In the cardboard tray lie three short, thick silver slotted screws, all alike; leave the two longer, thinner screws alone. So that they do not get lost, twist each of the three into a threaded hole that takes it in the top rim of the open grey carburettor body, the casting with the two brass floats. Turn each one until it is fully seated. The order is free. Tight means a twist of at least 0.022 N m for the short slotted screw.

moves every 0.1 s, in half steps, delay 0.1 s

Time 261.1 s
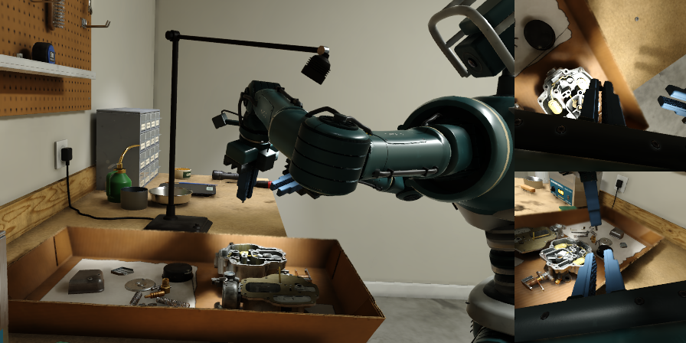C509 R513548504428521434432458560012e615555578 L494551481488594533558479579006e520517392

L492514492500404466500
L492512492499402468500
L492512494499400470500
L492512494497398472500
L492514492497398474500e489500512
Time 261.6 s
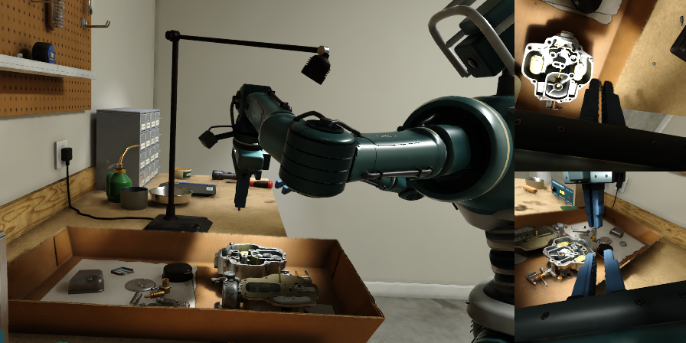C509 R513548505428521433432458560012e615555578 L492555478491597523466475591006e517519396

L494514492497398476500e490498510
L492512492497398478500e491502514
L492512494495398480500e487502515
R500498500 L492512494495398482500e491504516
L492512492493396484500e491506512
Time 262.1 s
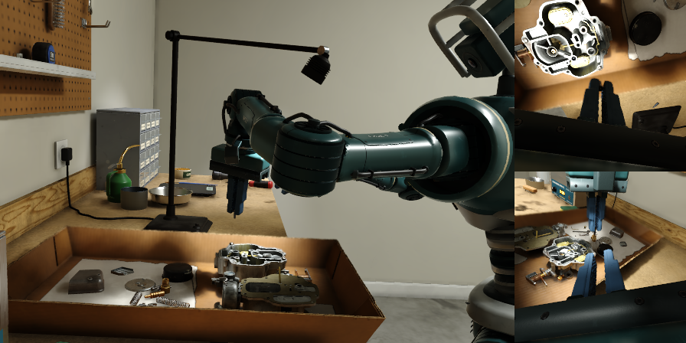C509 R513548505428521433432458560012e615555578 L490558476495599513402493521006e514519400

L492512492493396488500
L492512494492396490500
L492514494492396492500
L494516494492396494500
L494518494494396496500
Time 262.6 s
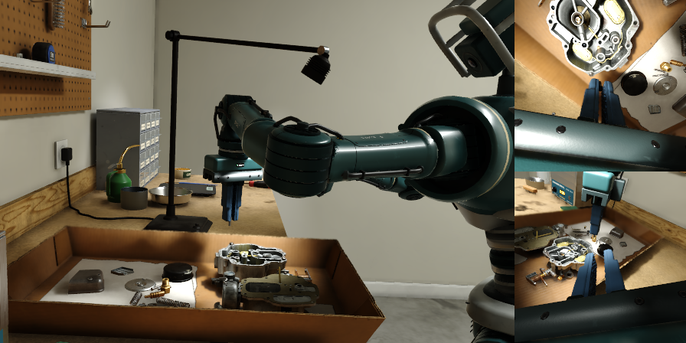C509 R513548505428521433432458560012e615555578 L488562474499600503429501430006e512521403

L494518494496396498500
L496518496500396500500
L498516498500396500500e502498494
L498514498500396500500e500496500
L496512500500398502500e500498500
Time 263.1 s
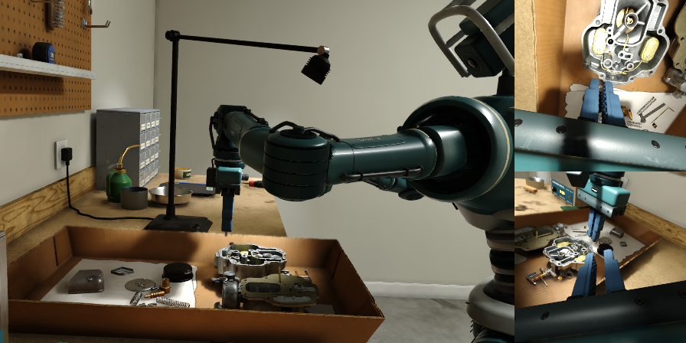C509 R513548505428521433432458560012e615555578 L487567473500600500521500402006e512521403

L498512498500414502500
L498510498502434500500
L498506500502462500500
L500502500
hold
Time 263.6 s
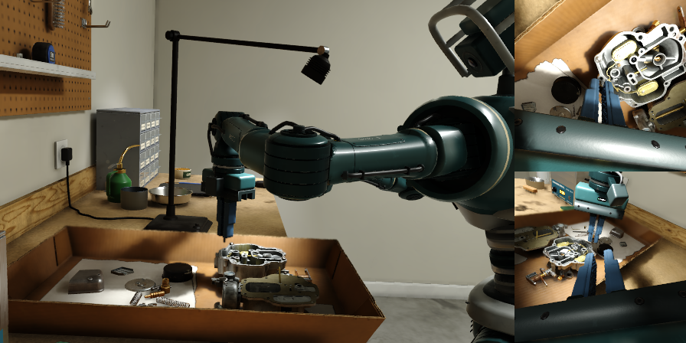C509 R513548505428521433432458560012e615555578 L486569473500600500573500432006e512522403

hold
L502506500
L502512500
L502510500
L500504498
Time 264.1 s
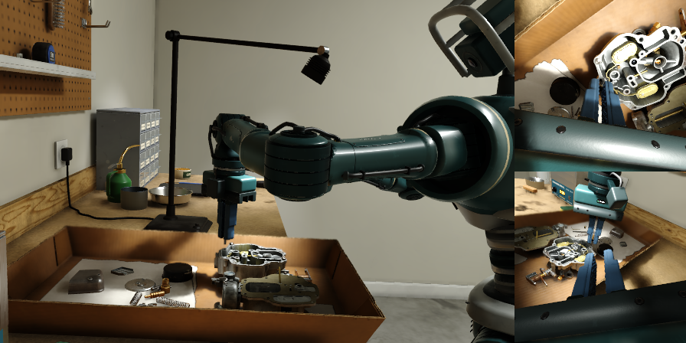C509 R513548505428521433432458560012e615555578 L486571473500600500573500431006e512522403

L500502498
L500504498
hold
L500500500
hold
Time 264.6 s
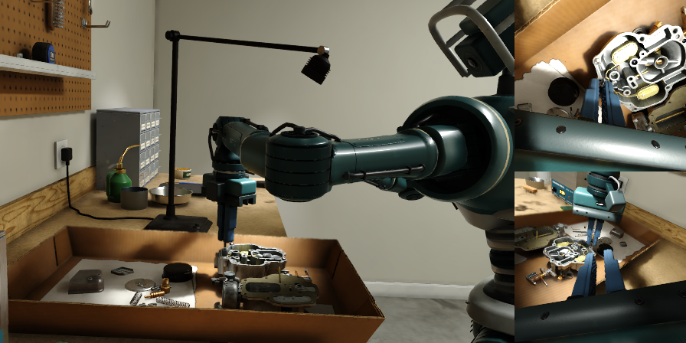C509 R513548505428521433432458560012e615555578 L487571473500600500573500431006e513522402

hold
L500502500
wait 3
L498502498
hold
hold
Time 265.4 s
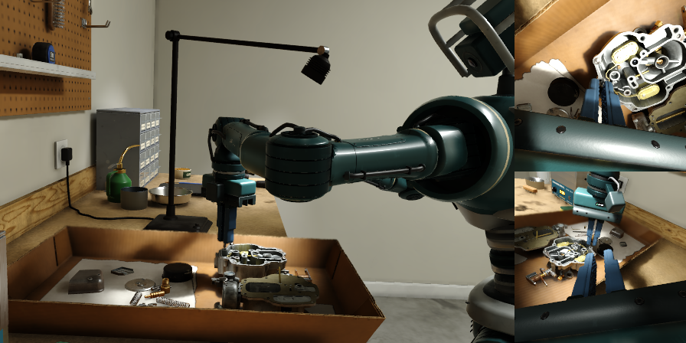C509 R513548505428521433432458560012e615555578 L486572472500600500573500431006e513522402

hold
hold
L500502500
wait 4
L500502498
hold
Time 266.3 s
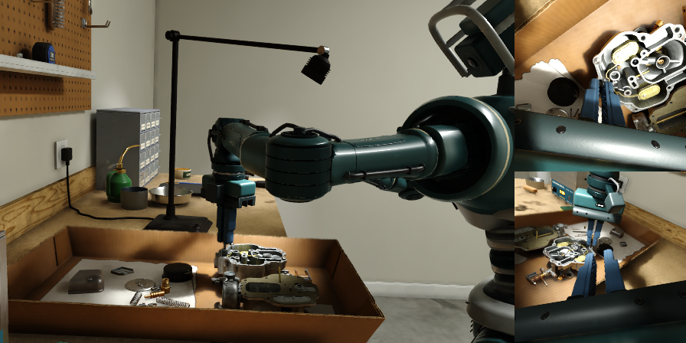C509 R513548505428521433432458560012e615555578 L486572472500600500573500431006e513522402

hold
L500502500498546500500
L500502500498592500500
L500502500500606498500
L500502500500608498500
